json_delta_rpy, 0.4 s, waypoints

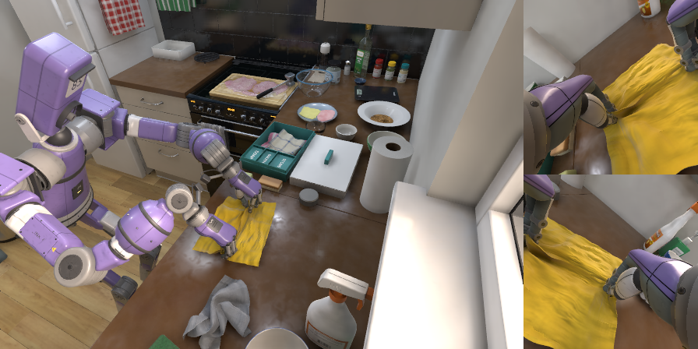R 655 -82 15, 1 0 -100, 100 -8 1, 0, tips 13 47 123, 21 47 124, 1 51 125, -12 47 122. L 669 88 15, 1 0 -100, -100 8 -1, 0, tips 13 -39 124, 22 -50 126, 2 -50 125, -12 -47 121. Base. Camera 934 -534 754, -25 71 -66, 96 29 -5

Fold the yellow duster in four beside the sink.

{"right": {"position": {"x": 0.6, "y": 0.0, "z": 7.8}, "grip": 0.26, "thumb": {"thumb_x": 2.4, "thumb_y": -24.7, "thumb_z": 2.3}, "index": {"index_x": 0.5, "index_y": 24.6, "index_z": 1.9}, "middle": {"middle_x": 1.7, "middle_y": 21.3, "middle_z": 1.1}, "ring": {"ring_x": -1.5, "ring_y": 23.0, "ring_z": 0.5}}, "left": {"position": {"x": 0.1, "y": 0.5, "z": -2.3}, "rotation": {"roll": 0.0, "pitch": 0.2, "yaw": 0.0}, "thumb": {"thumb_x": 7.3, "thumb_y": -40.0, "thumb_z": -22.2}, "index": {"index_x": -4.1, "index_y": 24.8, "index_z": -12.2}, "middle": {"middle_x": 3.5, "middle_y": 12.3, "middle_z": -7.4}, "ring": {"ring_x": 0.0, "ring_y": -0.9, "ring_z": 0.0}}, "base": {"forward": 0.3, "left": 0.0, "turn_left": 0.0}}
